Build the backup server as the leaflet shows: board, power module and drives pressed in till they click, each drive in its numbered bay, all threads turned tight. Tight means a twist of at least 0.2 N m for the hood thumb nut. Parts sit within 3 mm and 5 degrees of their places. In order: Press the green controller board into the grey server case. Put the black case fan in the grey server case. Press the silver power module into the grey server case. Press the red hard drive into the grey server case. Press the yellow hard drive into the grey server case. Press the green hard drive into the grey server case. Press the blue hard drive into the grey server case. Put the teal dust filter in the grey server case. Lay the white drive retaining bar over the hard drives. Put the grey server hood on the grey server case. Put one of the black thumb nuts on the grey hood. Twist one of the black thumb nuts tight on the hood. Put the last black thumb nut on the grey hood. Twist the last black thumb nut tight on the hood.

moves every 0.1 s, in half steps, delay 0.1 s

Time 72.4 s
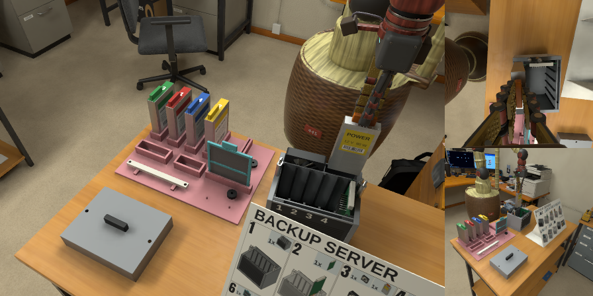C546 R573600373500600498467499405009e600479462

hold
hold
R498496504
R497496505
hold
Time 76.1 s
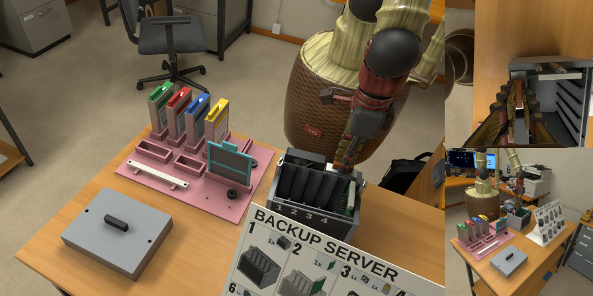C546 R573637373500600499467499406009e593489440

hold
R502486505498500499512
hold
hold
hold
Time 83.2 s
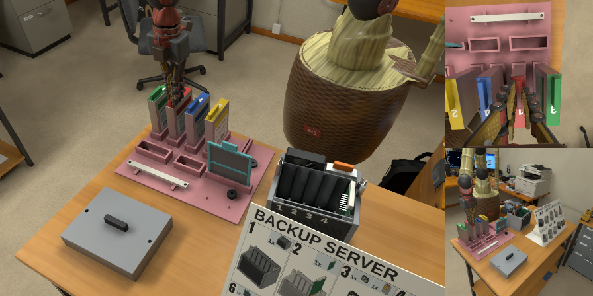C546 R471636433499600499410500544009e547499459

hold
R502484501
R502472501
R502462501
R504458500
R503456499
R500450500
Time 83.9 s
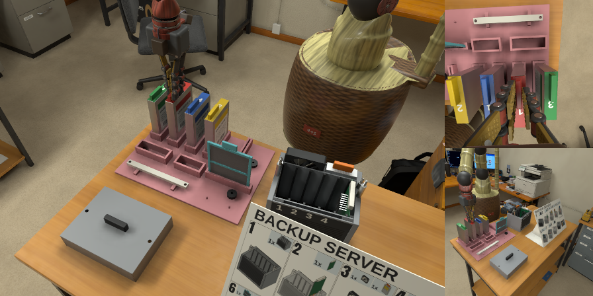C546 R471630433499600498410500544009e550496460

R502434501
R502414501
R503396499
R506388496
R513388487502498501500
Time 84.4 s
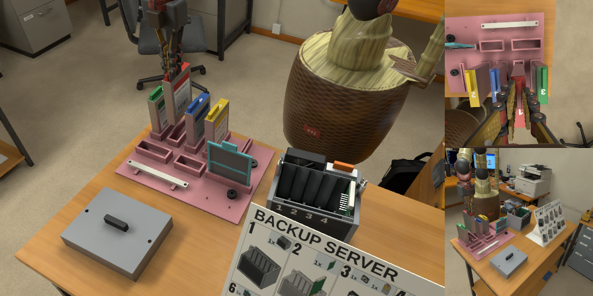C546 R471612433500600499410500544009e558490462

R526392475
R541404458500498500500
R554418444
R566440434500496500500
R572454426
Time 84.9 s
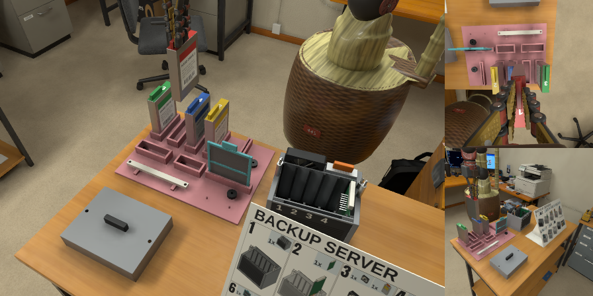C546 R478587424499600499410500543009e571483463

R574464423498496499500
R575466421498496499500
R576470424499496497500
R576470424499496497500
R577470422499496497500
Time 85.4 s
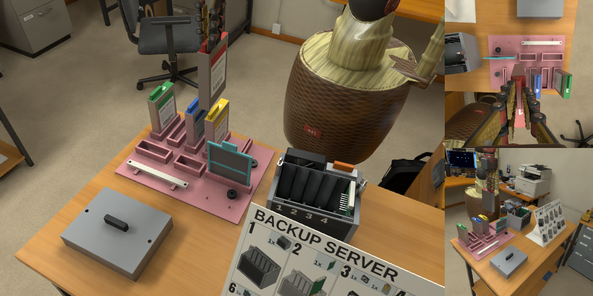C546 R498578404499600499408499540009e582480462

R577470422498496499500
R576470424498496499500
R576470424498496499500
R574472423498496499500
R574476423499496497500
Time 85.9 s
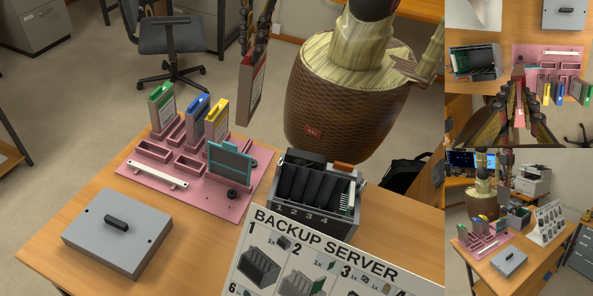C546 R518571383499600499407500536009e588479459

R573496424499496497500
R569520429498496499500
R554554444
R537580465499498497500
R519594485
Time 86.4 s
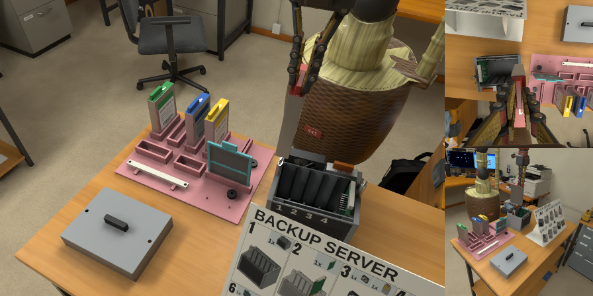C546 R536575363499600498406500533009e589480452

R505590498
R501572503
R502550505
R500522504
hold
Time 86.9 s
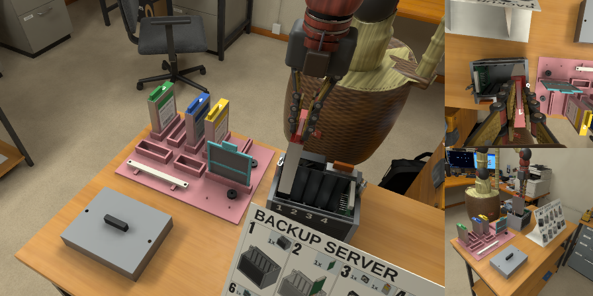C546 R538597360500600498406501533009e586484446

hold
hold
hold
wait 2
R497494505
hold
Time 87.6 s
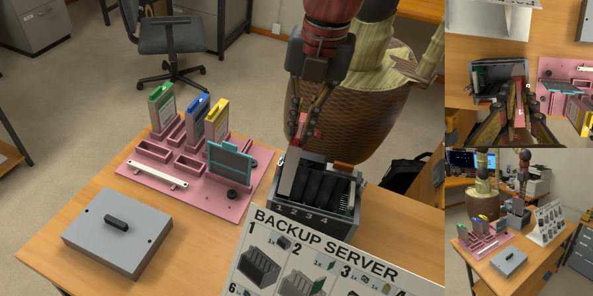C546 R538598360500600498406501533009e586484445

hold
hold
R500502504502498501500
R500512504
R503514504
R501510503
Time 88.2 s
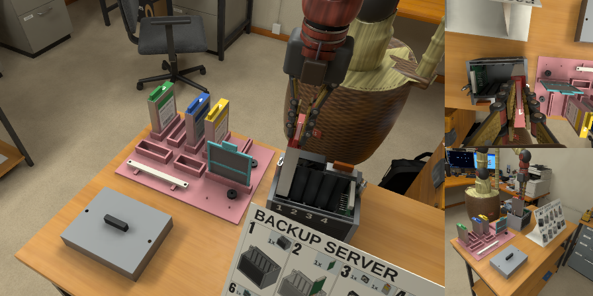C546 R538600361500600498405500532009e586485444

R500506504
R500506504
hold
hold
hold
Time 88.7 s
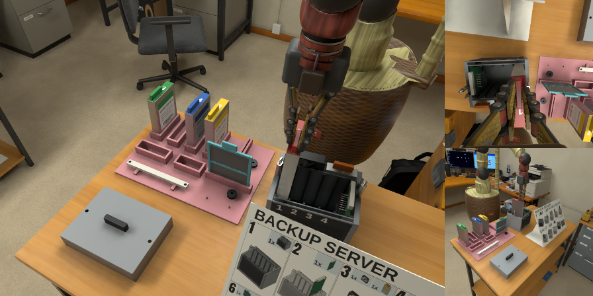C546 R538604361500600498405501532009e585485443

hold
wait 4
R500516504
R500540504
R500560504
R499564502
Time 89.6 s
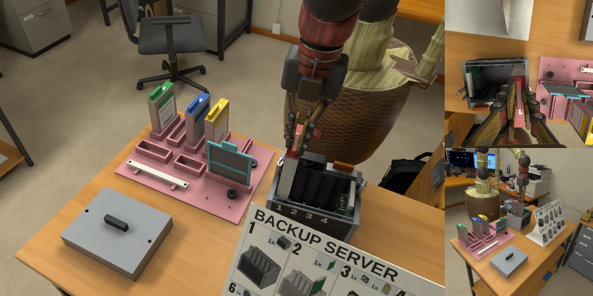C546 R538608361500600498405500532009e584487441

R500568504
R500564504
R502556505
R502548505
R500534504
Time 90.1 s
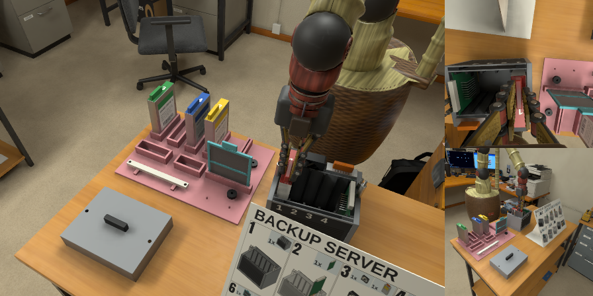C546 R538627361500600498405500532009e579492434

R500522504
R500516504
R501518503
R503524504
R502534505
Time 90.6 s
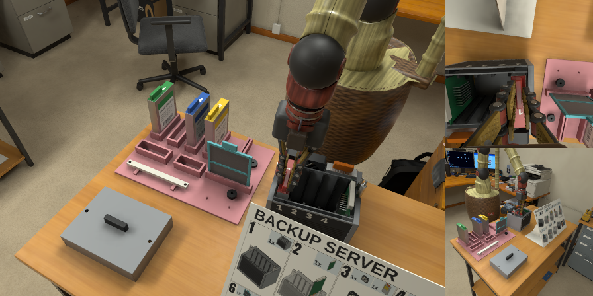C546 R538634361500600499405500532009e577495430

hold
R502534505
hold
hold
hold
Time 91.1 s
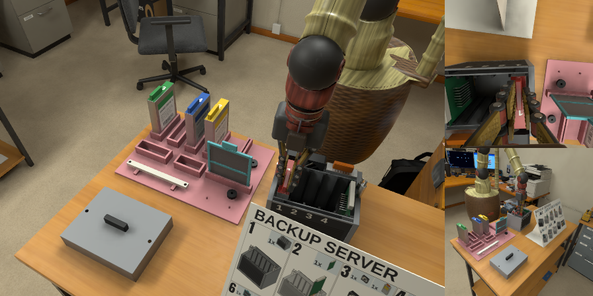C546 R538635360500600498405501532010e577496429

R501502507
R501482507
R501478507
R501476507
hold
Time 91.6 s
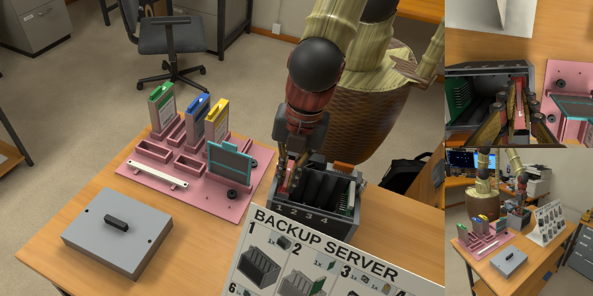C546 R538635360500600499405500532009e577495430

hold
hold
hold
hold
R497484501500500500512
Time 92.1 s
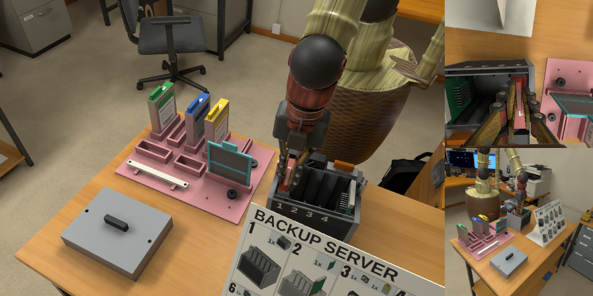C546 R538635361500600499405500533010e578495431

R499484502
hold
hold
hold
hold
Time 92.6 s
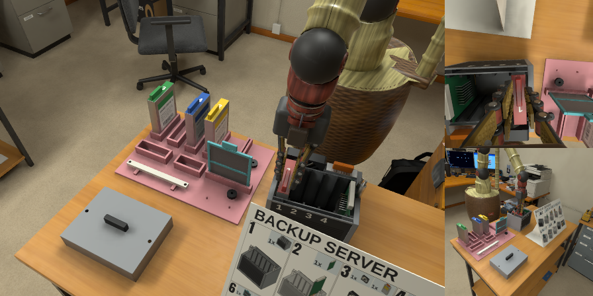C546 R538632361499600498405500533022e578494432

hold
hold
hold
hold
hold
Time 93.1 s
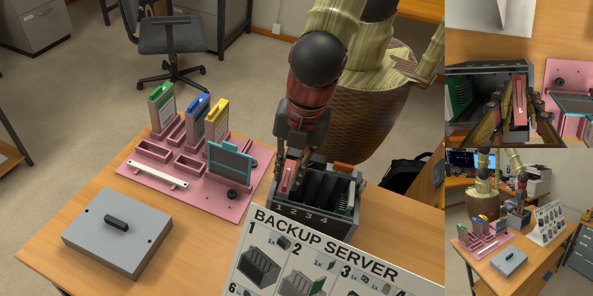C546 R538633361500600499405500533022e578495431

hold
R499498502
hold
hold
R501494503
R500472504
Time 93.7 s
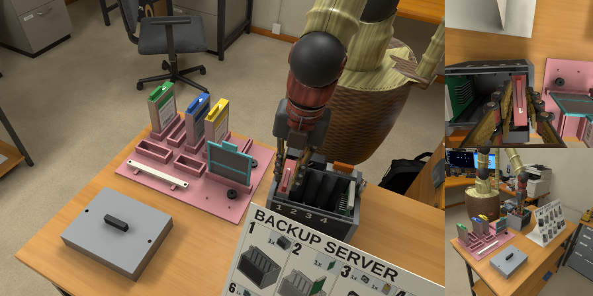C546 R538633361500600499405500533022e578495431

R496446507
R488424521
R477420538500502500500
R460440558500504500500
R447468576501504498500
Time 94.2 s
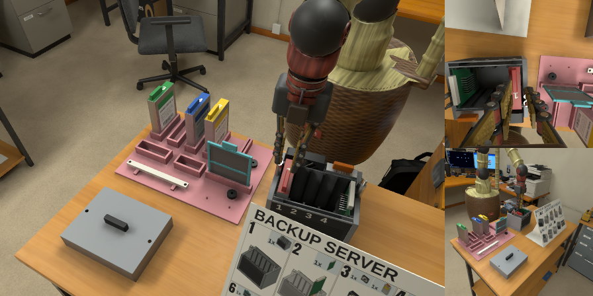C546 R536619365500600498406500533022e581489439

R441492589501506498500
R438500590502506501500
R440504591502506501500
R440504591502506501500
R439504592502506501500
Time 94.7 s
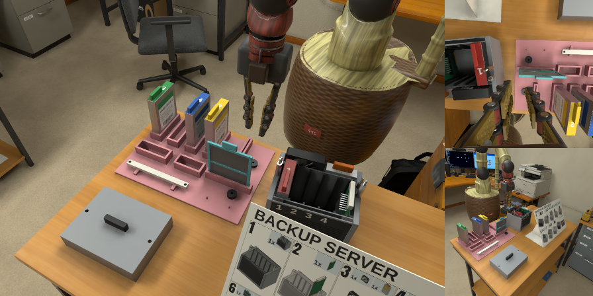C546 R520616386500600498407501538022e579486450

R440504591502504501500
R440504591502504501500
R441506589504506502500
R445514580504506502500
R456524567501504503500
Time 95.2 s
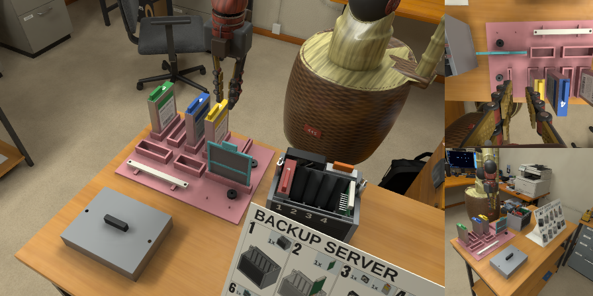C546 R504617410500600498409501542022e574486458

R472536542
R492538516
R502524501
R503506499502500501500
R504498502
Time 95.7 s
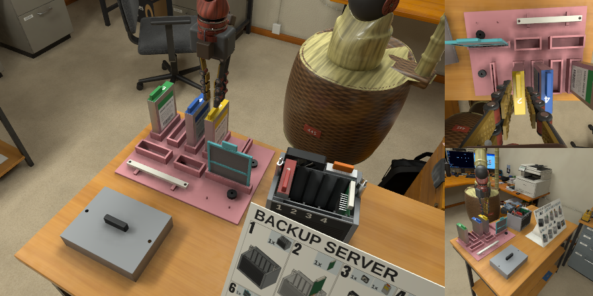C546 R497626419500600498410501544022e568488458

hold
hold
hold
hold
R503498499
hold
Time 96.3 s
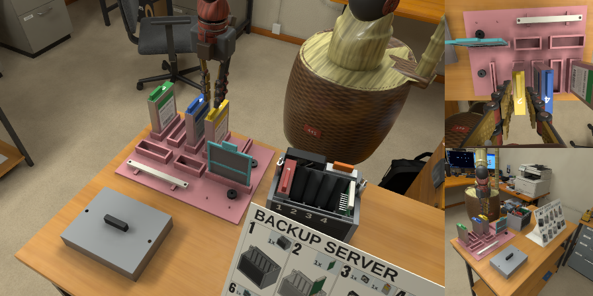C546 R497626419500600499410500544022e568489458

hold
hold
R504516502
R503536504
R501546503
R500538500
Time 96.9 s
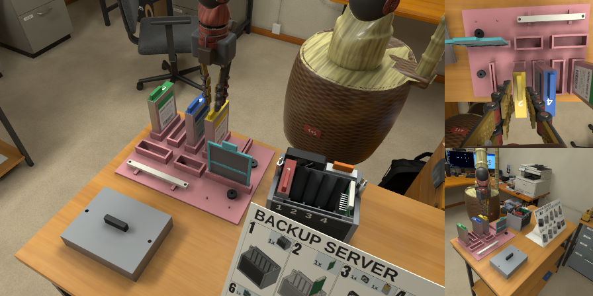C546 R498630419500600499410500544022e566490457

R502520501
hold
hold
R504496502500500500478
R502498501
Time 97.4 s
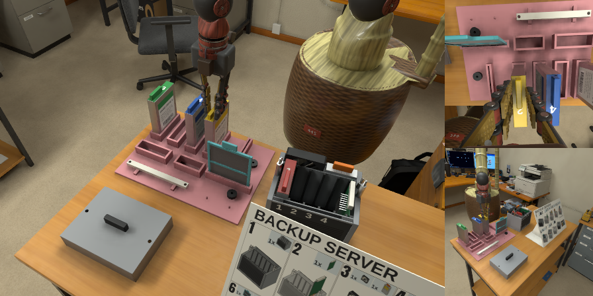C546 R498636419500600499410500544022e563492456

hold
hold
hold
hold
hold
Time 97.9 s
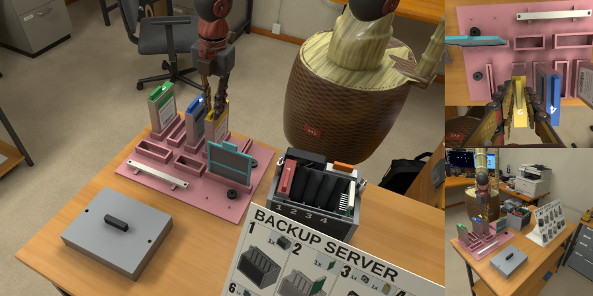C546 R498636419500600499410500544015e563492455

hold
hold
hold
hold
hold
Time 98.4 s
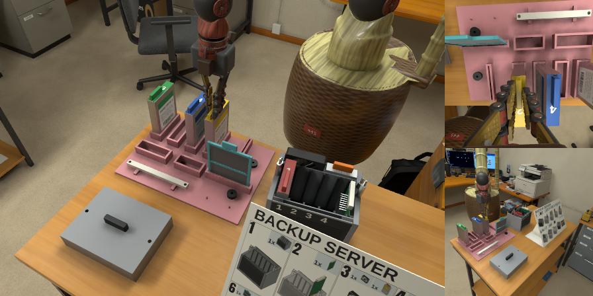C546 R498636419500600499410500544010e563492455

R502486501
R502474501
R502464501
R504462502
R502458501
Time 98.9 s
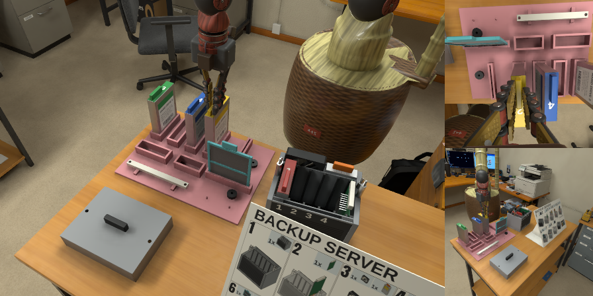C546 R498631420500600499410501544009e565491457

R500454500
R500438500
R503422499
R509404491
R519398480
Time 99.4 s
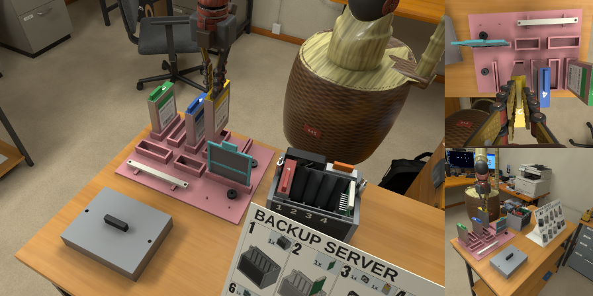C546 R498616419500600499410501544009e572486460

R528400465
R539412452500498500500
R549428437500496500500
R556442427500494500500
R562454424500494500500
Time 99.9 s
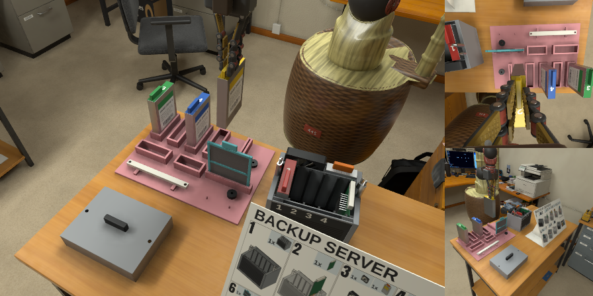C546 R508594407499600499409500542009e584481463

R566460421498494499500
R566464421
R564464420498496499500
R564464420498494499500
R564466420498494499500
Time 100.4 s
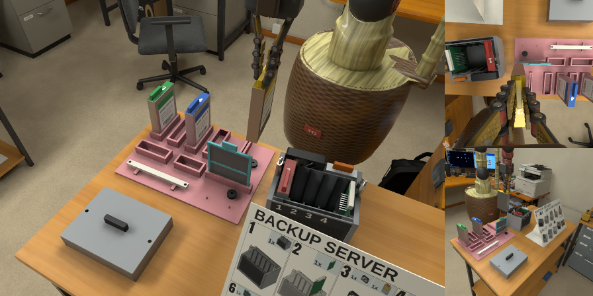C546 R525585385499600499407499538009e590479461

R564468420498496499500
R563472422499496497500
R560492423499494497500
R557522430498494499500
R542554451
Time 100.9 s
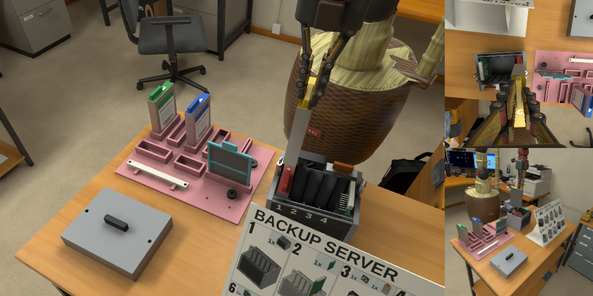C546 R542581364500600499406500533009e591480453

R523570476
R508564493499500497500
R502546501
R500520504
hold
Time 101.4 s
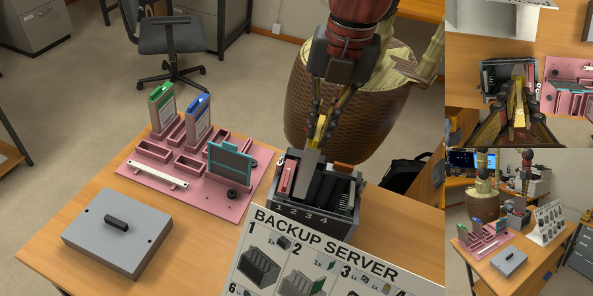C546 R546598358500600498406501533009e589483445

R501492503
hold
hold
hold
R498494504
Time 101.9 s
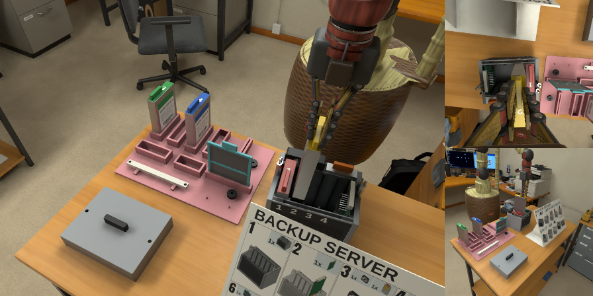C546 R546598358500600498406501533009e589484445

R497494505
hold
R498492504
hold
hold
R500504504
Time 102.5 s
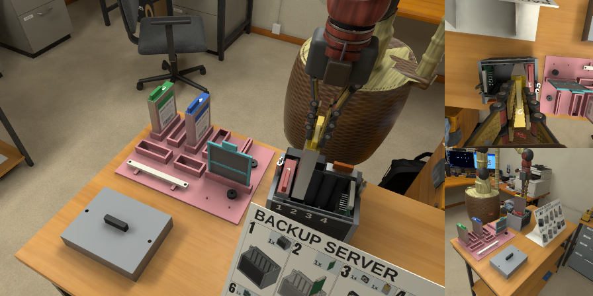C546 R546598358500600498406501533009e588484445

R500512504
R500514504
R500508504
R500506504
R500506504
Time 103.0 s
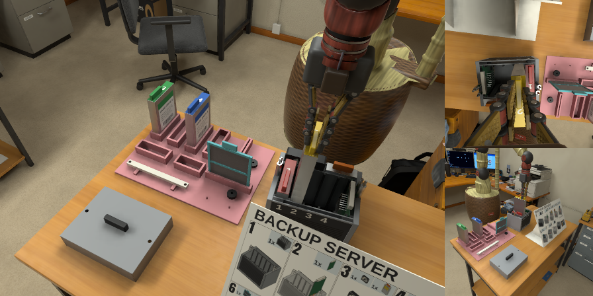C546 R546602358500600498406501533009e588485444

hold
hold
hold
hold
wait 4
R500516504
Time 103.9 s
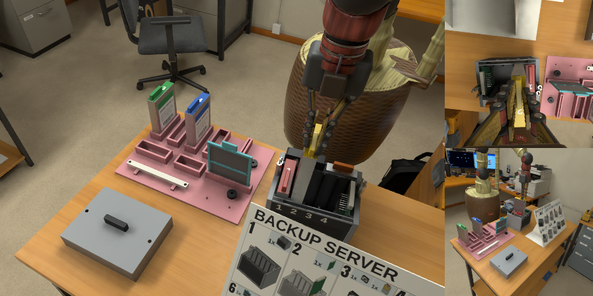C546 R546603358500600498406501533009e587485443

R500540504
R501560503
R501564503
R501566503
R500564504
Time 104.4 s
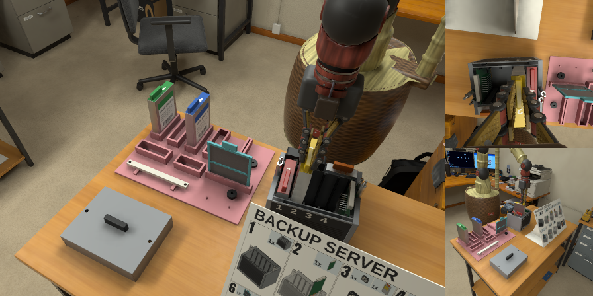C546 R546616358500600498406500533009e585488438

R500558504
R501546503
R501532503
R501522503
R500518504
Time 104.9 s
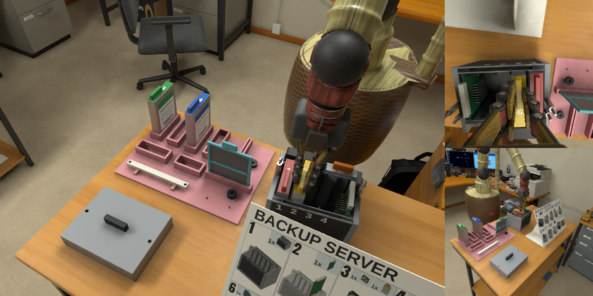C546 R546632358500600498406500533009e581494431

R500518504
R500524504
R502532505
R502532505
Re487510476
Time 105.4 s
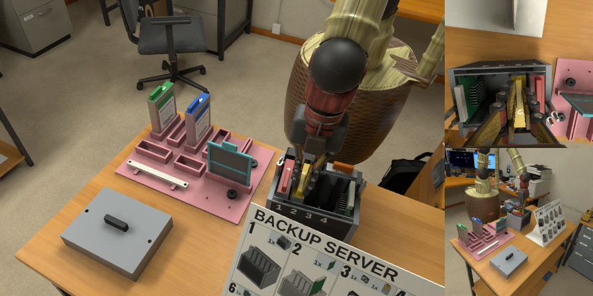C546 R546634358500600498406500533009e580495429

R502532505
hold
hold
R502504505
R502484505
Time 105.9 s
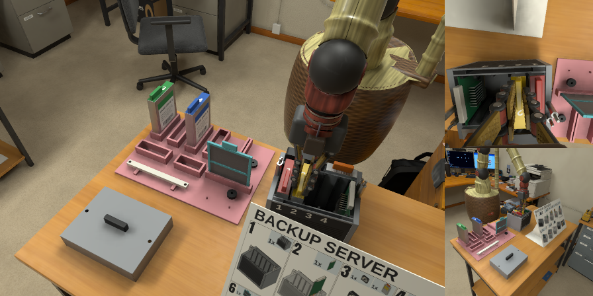C546 R546635358500600498406500533009e580495428

R502480505
hold
hold
R502482505500500500512
hold
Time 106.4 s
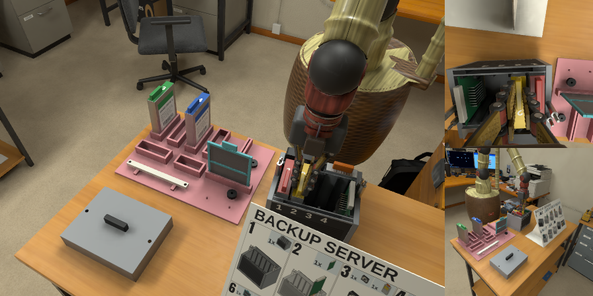C546 R546635358500600499406500533009e581494430

hold
hold
hold
hold
hold
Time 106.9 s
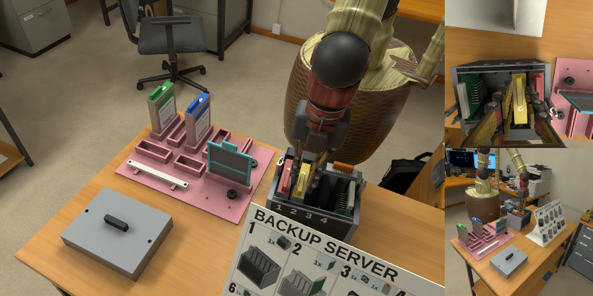C546 R546632359500600498406500533022e581493431

hold
hold
hold
hold
R500472504
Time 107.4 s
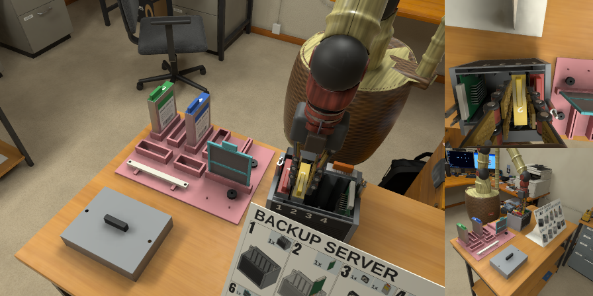C546 R546633358500600499406500533022e581494430

R495448506
R475440523
R455452547
R436470562500502500500
R425486570500504500500
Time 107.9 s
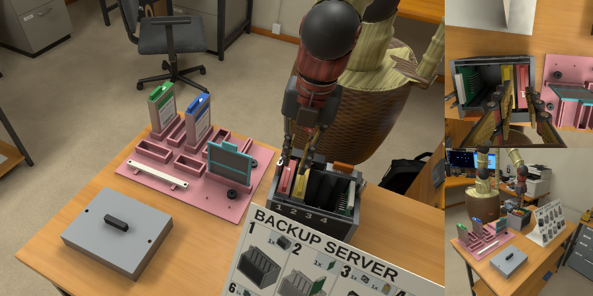C546 R539622365500600498406501533022e582489437

R422494573
R422494573502504501500
R423494574502504501500
R423494574
R422494573502502501500
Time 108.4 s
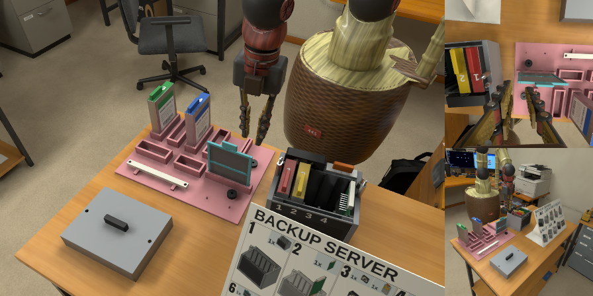C546 R518620384501600498407501536022e576488446

R422494573502504501500
R422496573501504503500
R422496573501504503500
R423494574
R422494573502502501500
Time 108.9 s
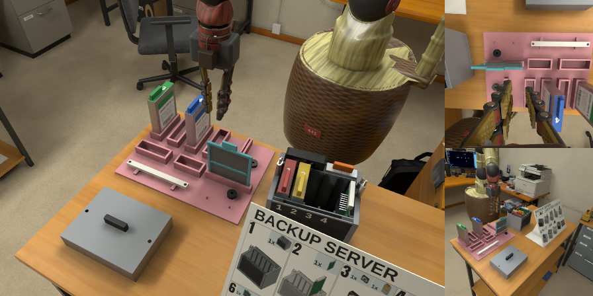C546 R497620403501600498408501539022e568488452

R423494571502504501500
R423496571
R423496571503504504500
R424496572
R424494572501502503500
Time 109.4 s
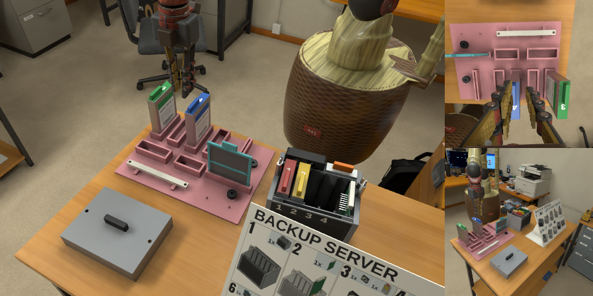C546 R476619422500600498409501542022e558491457

R425494570501504503500
R432504565
R445518553502502501500
R467530531
R491534509
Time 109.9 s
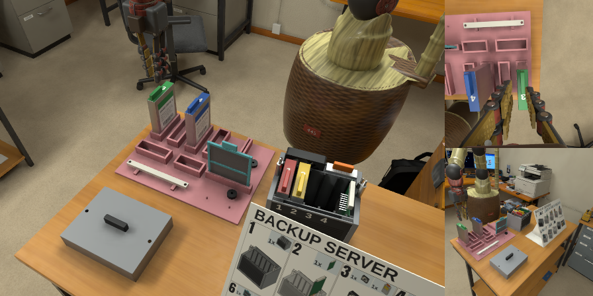C546 R457621439501600498410501544022e546497462

R504522500
hold
hold
hold
hold
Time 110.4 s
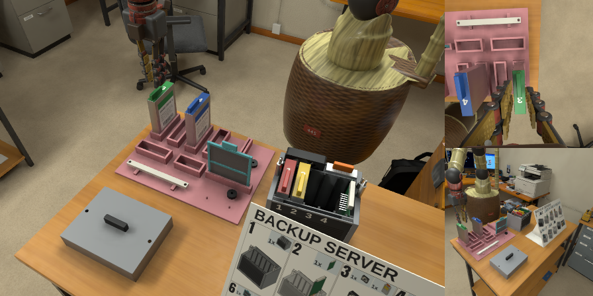C546 R457626440500600499410500544022e543499462

hold
R504496497
R504496496
hold
hold
